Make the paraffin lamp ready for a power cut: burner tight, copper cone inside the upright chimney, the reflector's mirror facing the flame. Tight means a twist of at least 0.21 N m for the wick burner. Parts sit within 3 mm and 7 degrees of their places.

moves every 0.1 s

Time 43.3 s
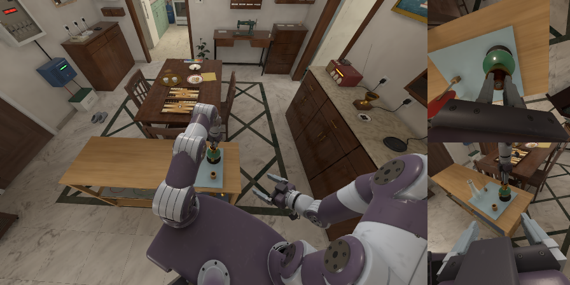C554 R553655311447556564575496566094e581555270 L499708395497600495586500450023e489597355

L500502499500500500539
hold
hold
hold
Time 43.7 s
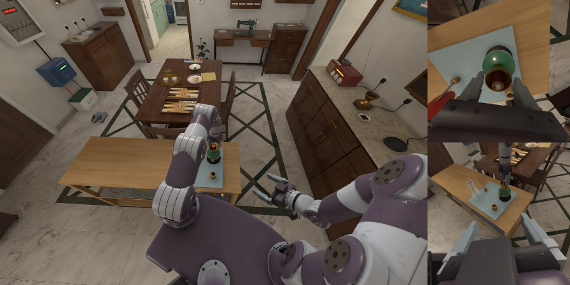C554 R552655311447556564575496566094e581555269 L499709395497600494586500450062e489598355

L499496498
L499484498
L499473498500501500500
L493472497501506502500
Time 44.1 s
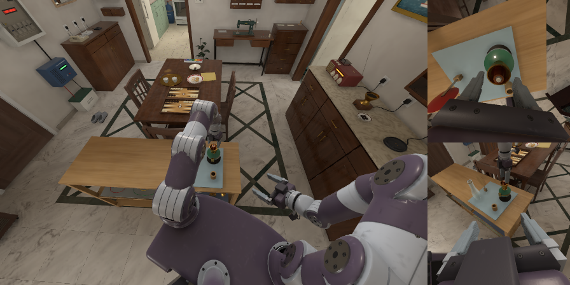C554 R552655311447556564575496566094e581555269 L498701395496600495586500448062e489592354

L486478495501511504500
L481487493501515506500
L479495493500517507500
L478499493500518507500
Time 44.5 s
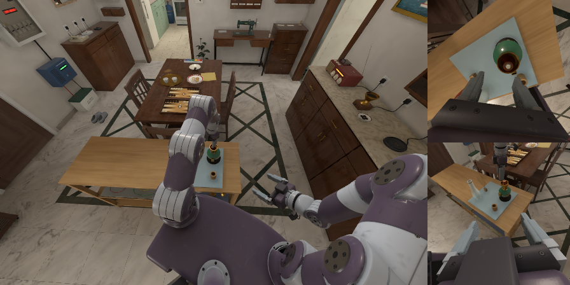C554 R552655311447556564575496566094e581555270 L490697393488599498571508430062e487585352

L478499492500518507500
L478498492500517508500
L479499493499517508500
L479499493498517508500
